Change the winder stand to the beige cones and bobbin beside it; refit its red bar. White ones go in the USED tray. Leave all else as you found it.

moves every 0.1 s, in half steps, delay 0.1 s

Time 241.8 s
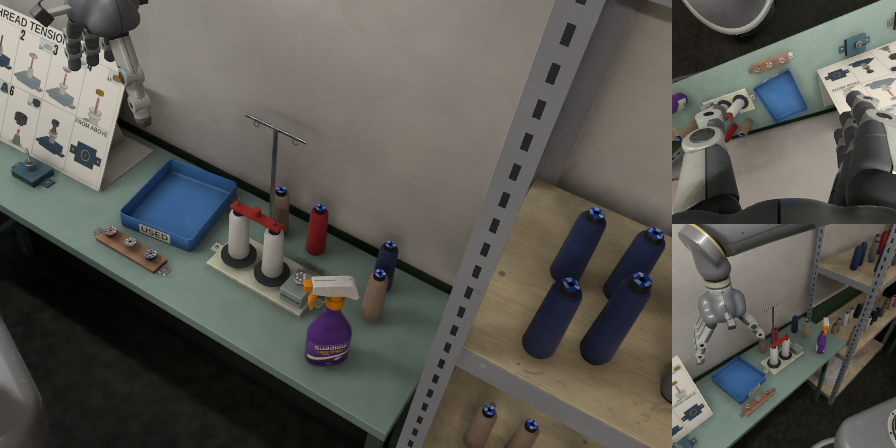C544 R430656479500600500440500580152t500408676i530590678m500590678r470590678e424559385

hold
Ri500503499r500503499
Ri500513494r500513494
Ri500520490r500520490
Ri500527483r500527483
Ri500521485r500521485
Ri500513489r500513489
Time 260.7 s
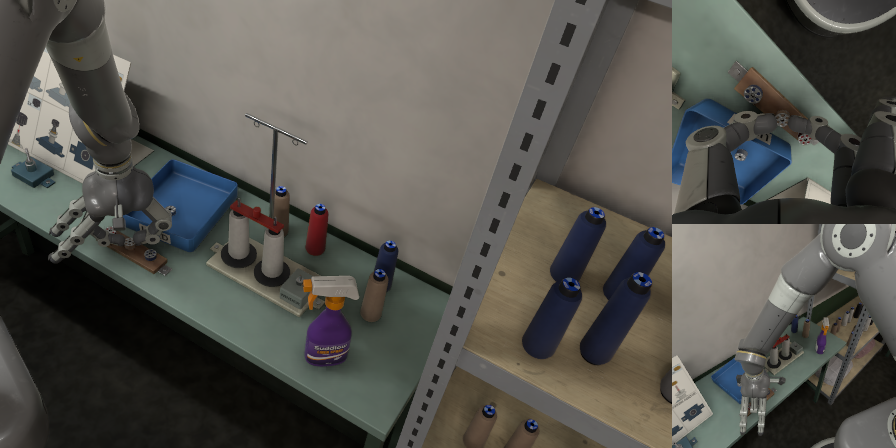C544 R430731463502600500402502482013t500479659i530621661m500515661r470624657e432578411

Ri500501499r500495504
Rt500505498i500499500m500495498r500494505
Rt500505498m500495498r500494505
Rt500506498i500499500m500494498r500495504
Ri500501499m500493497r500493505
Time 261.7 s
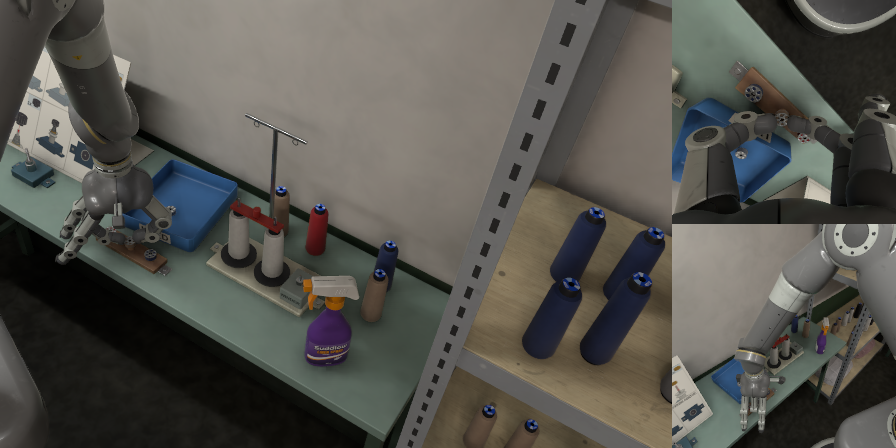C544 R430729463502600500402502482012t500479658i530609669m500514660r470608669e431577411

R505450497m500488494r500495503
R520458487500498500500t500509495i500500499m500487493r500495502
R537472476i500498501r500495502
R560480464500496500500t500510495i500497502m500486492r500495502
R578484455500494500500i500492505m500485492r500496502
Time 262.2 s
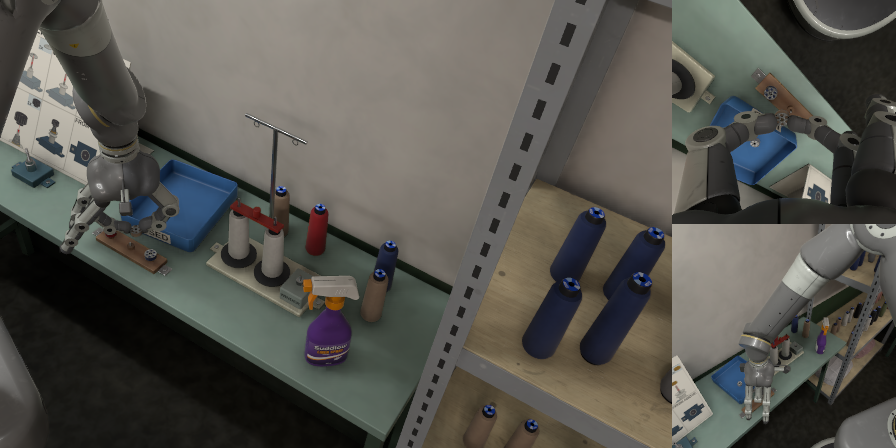C544 R436719460502600501402502480012t500479658i530611668m500514660r470600673e433570402

R584486450500494500500
R587484450500494500500t500510494i500495503r500497502
R588484448500494500500i500496502e525488458
R590484447500494500500
R589484450499496498500
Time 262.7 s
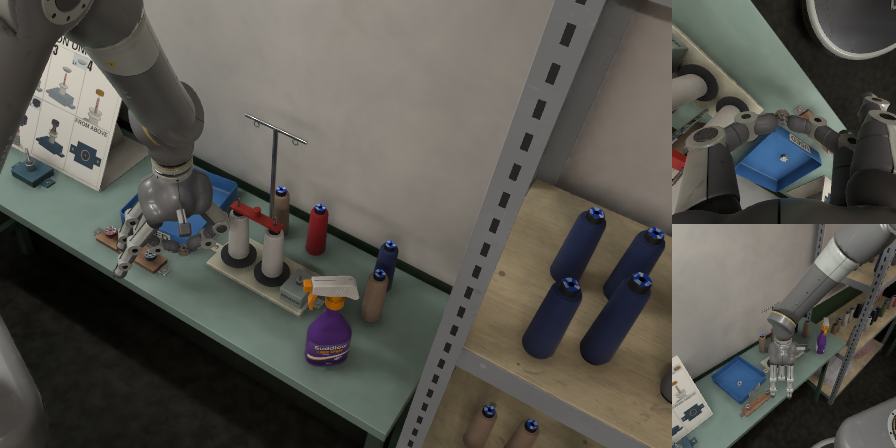C544 R459715446501600501403502474011t500479659i530602673m500514660r470596676e441567389

R590486451497494499500i500497501r500499500
R591490458499490498500
R596494468499488498500i500497501
R598498485499482498500i500496502
R598506503500476500500
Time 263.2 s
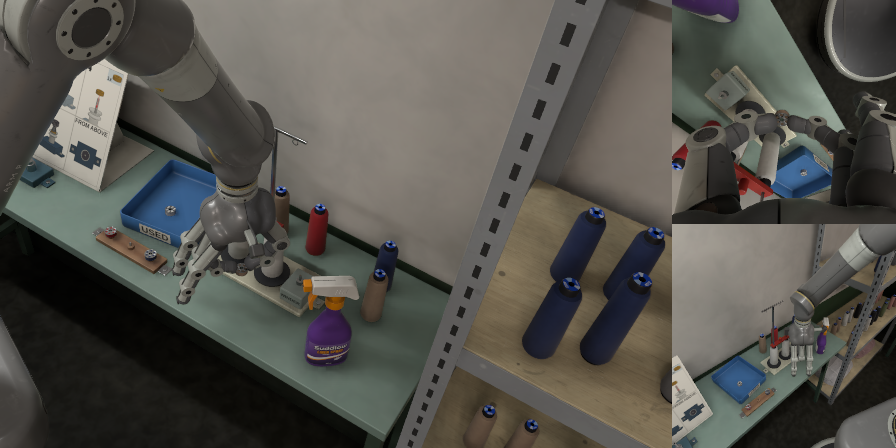C544 R485712435502600501406502465011t500479659i530597675m500514660r470595676e450567379

R591512518501474497500
R578514529501474497500
R556512530501480497500
R536510522501486497500
R518504513501492497500
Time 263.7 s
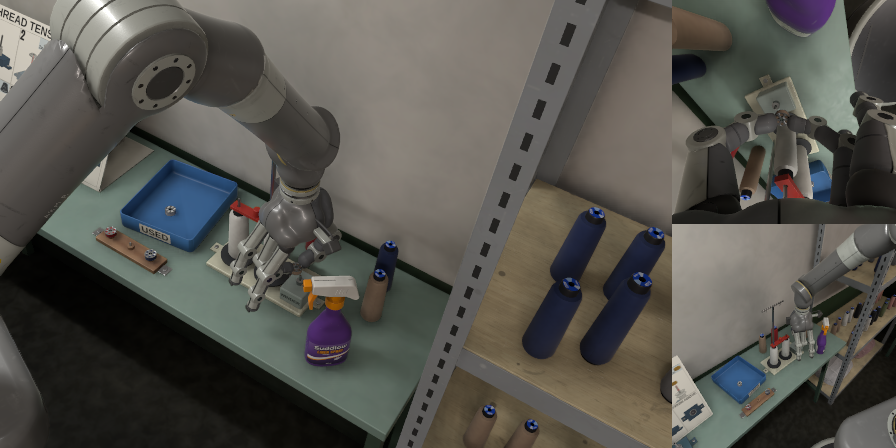C544 R506715441502600502416503445011t500479659i530595677m500514660r470595676e464577379

hold
R501500502e507504492
Re510504488
hold
hold
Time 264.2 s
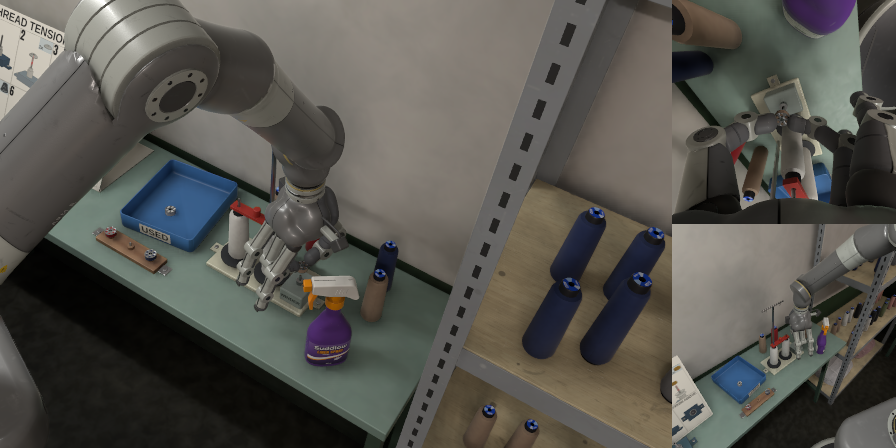C544 R508715442503600502418504444011t500479659i530595677m500514660r470595676e467579379

hold
hold
R501512497499500503500
R501524497
R502522499499500503500
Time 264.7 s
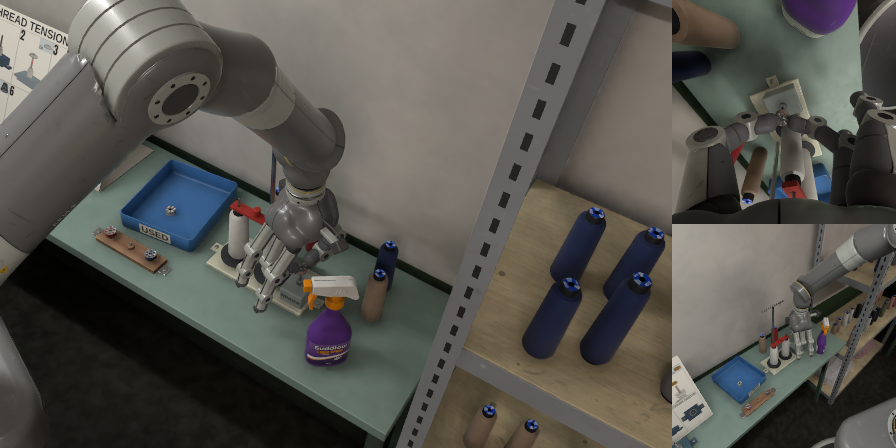C544 R507717442502600502417502444011t500479659i530595677m500514660r470595676e468580379

R499512503
R496508502
R498506501
R500506500
R500506500
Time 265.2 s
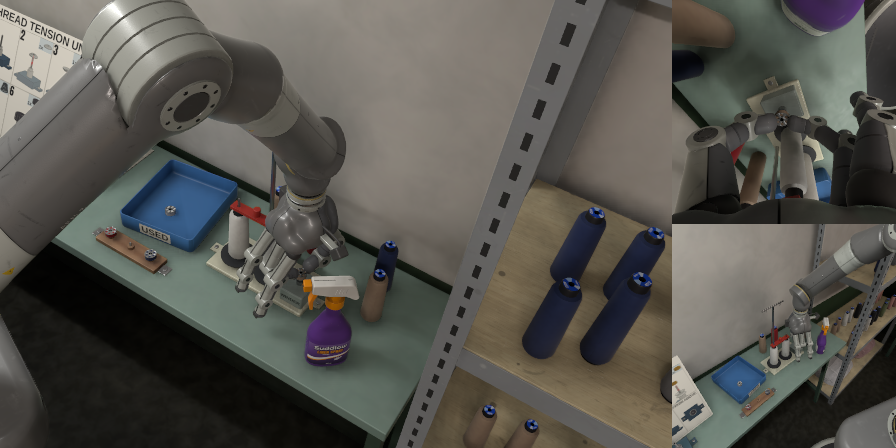C544 R507720442501600501417502444011t500479659i530595677m500514660r470595676e470582380

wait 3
Rt500505497m500492496
Rt500500501m500499500
Rt500498500m500501500
Rt500497500m500503500
hold
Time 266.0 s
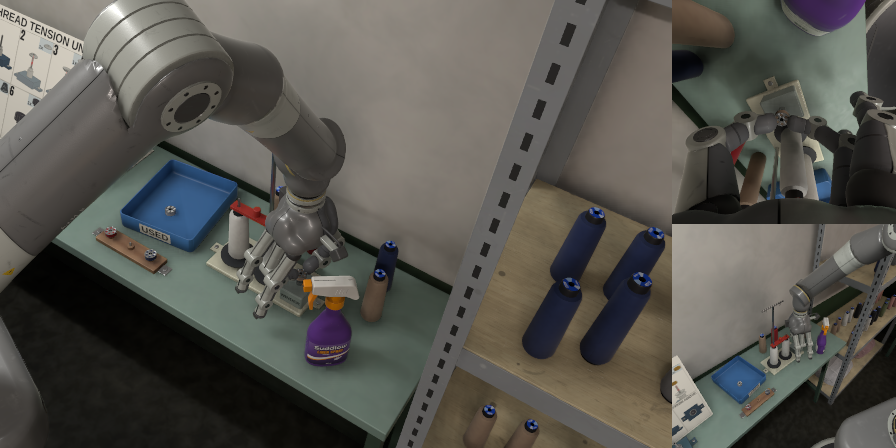C544 R507721442501600501417502444012t500478659i530595677m500514660r470595676e470582380

hold
Rt500501500i500510495m500502500r500510495
Rt500503500i500517491r500517491
Ri500521487r500517490
Rt500502499i500518487r500515490
Rr500512492
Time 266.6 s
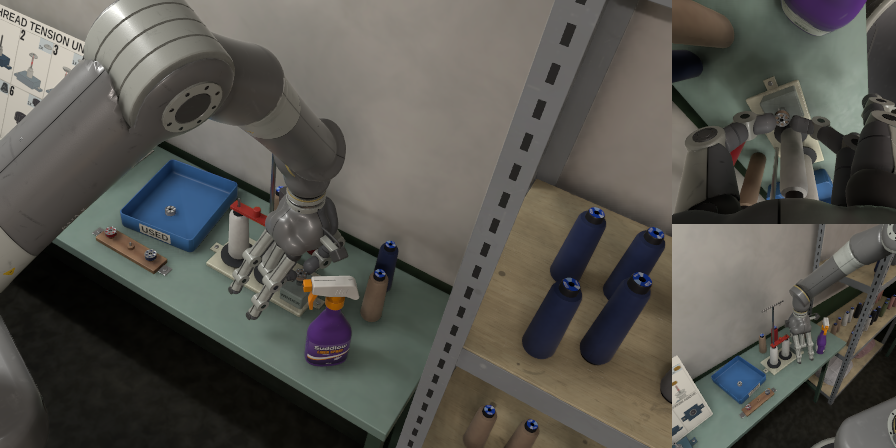C544 R507721442501600501418502443016t500478659i530610668m500518660r470609668e470583380

R500496500t500502499r500508494
R500488500
R500486500501500497500r500501499
Rr500502498
Ri500502499r500503498
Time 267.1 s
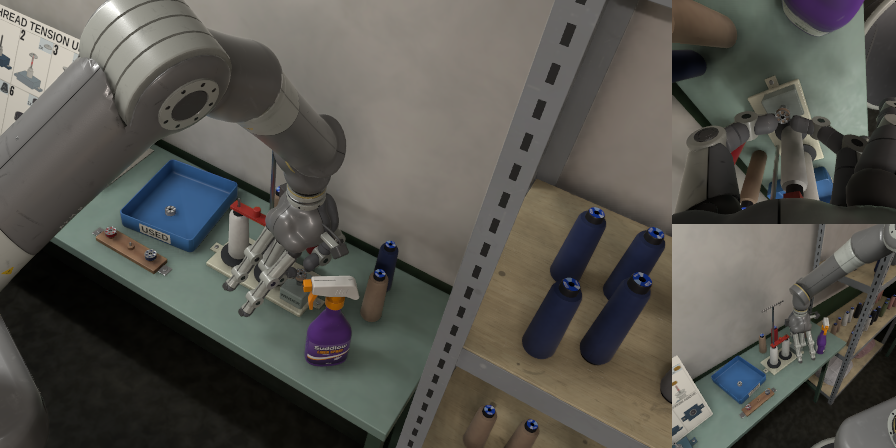C544 R507719442502600502418503443015t500480658i530622659m500518660r470617663e469581380

R500500500i500502498r500503497
Ri500502498r500507493
Rm500499499r500506495
Rt500503498i500499501m500494497r500502499
Rt500503500i500501499m500496500r500501499
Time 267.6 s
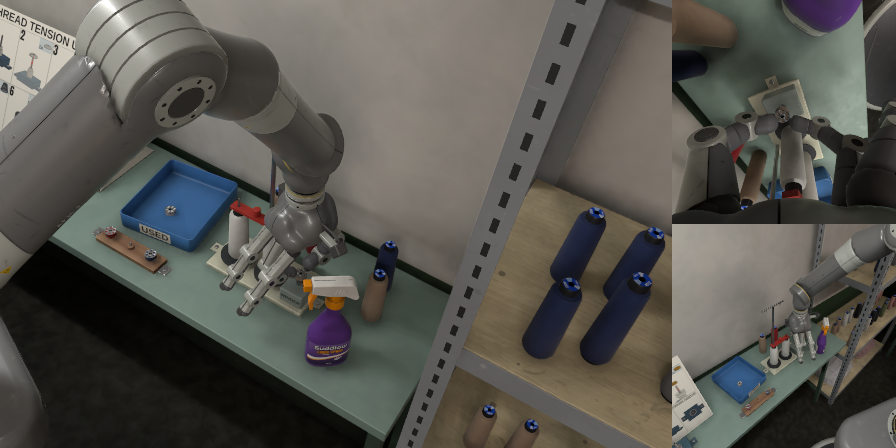C544 R507719442502600502418503443014t500480658i530624657m500518660r470623658e469581380

Rt500503499i500499501m500496499r500499501
Rt500507497i500494505m500490495r500496503
Rt500500499i500501500m500499500r500501499
Rt500504498i500498502m500493497r500497502
Rt500499502i500504497m500504503r500503497
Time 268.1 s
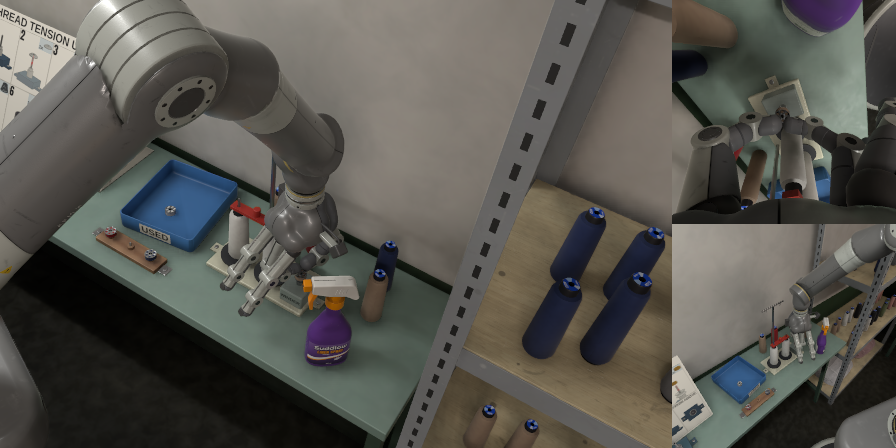C544 R507719442502600502418503443000t500485656i530621660m500509657r470621660e469581380

Rm500504503
hold
R500504500
R500510500
R500514500
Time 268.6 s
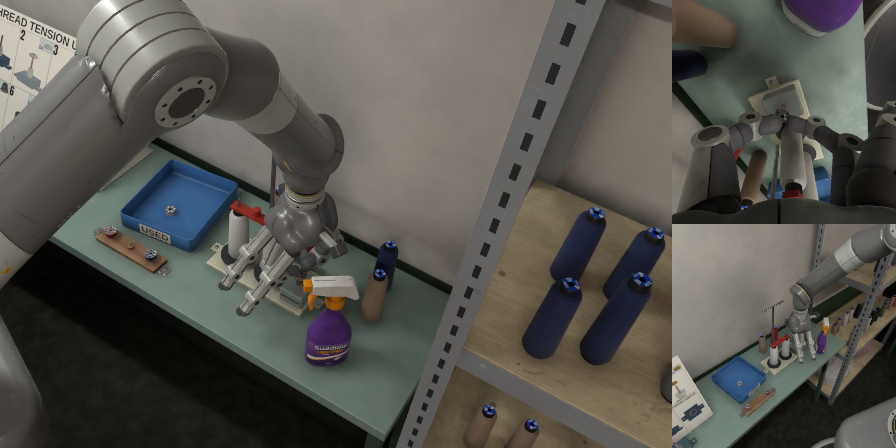C544 R507719442502600502418503443004t500485657i530625657m500513660r470624657e469581380

R500514500
R500516500
R500518500
R500518500m500501501
R499520498t500499502
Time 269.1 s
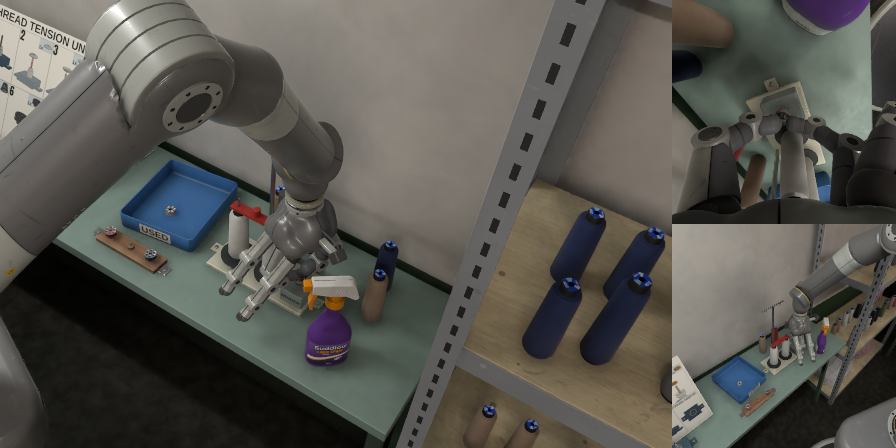C544 R507722442502600502417503444004t500485657i530625657m500512659r470624657e470583381

R499522498
Rt500499502i500499500m500500502r500500501
Rt500502500i500497503m500496499r500496503
Rt500505499i500493506m500491497r500493506
Rt500507498i500493506m500488496r500492506
R496506497t500504499i500497502m500492498r500496503
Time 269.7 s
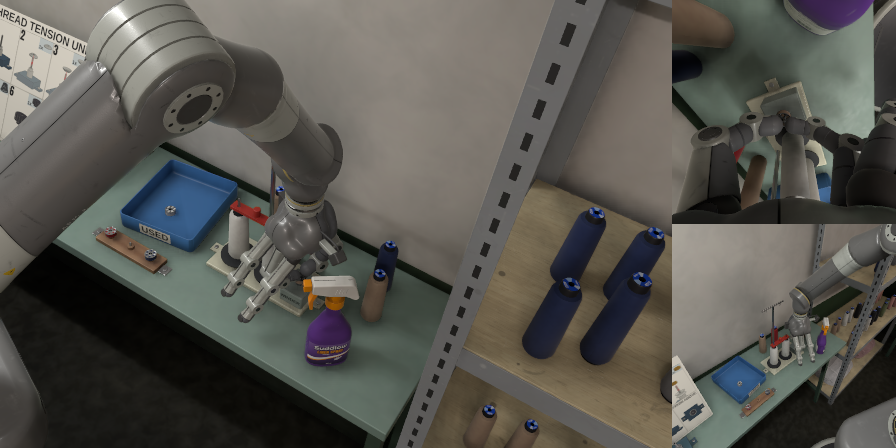C544 R508723442503600502418504444000t500487655i530622659m500510656r470621660e470584381

R497482499t500497501i500505496m500501501r500502499
R495458494t500490503i500506495m500511503r500507495
R490438485t500488504m500515504r500507495
R489442479t500490502i500505496m500512503
R488460477t500495500
